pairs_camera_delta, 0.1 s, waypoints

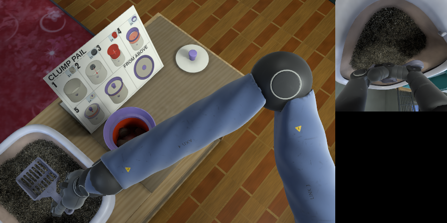R -333 266 995, -56 33 76, -10 88 -46, 0, tips 0 -3 165, 15 -26 118, -15 32 178. Base. Camera 1173, 0 -40 -92

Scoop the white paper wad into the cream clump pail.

position x=-28 y=+27 z=-17 rotation rx=-2.6 ry=+3.0 rz=-1.9 thumb thumb_x=+0 thumb_y=+6 thumb_z=-3 index index_x=+0 index_y=+0 index_z=+0 middle middle_x=+0 middle_y=-16 middle_z=-5 | base forward=+0 left=-1 turn_left=-0.1
